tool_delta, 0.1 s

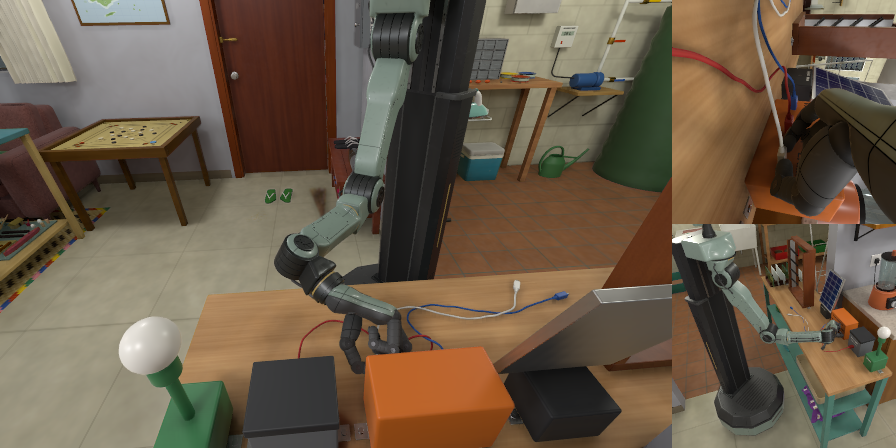R 75 511 304, 15 58 -80, 99 -12 10, 3, tips 20 39 128, 25 69 131, 8 54 76, -13 51 68. Base. Camera 557, -1 55 84, 100 1 0

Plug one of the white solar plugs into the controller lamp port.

R500500500500500500497t504518491i503482489m500500498r500501498 B500500500
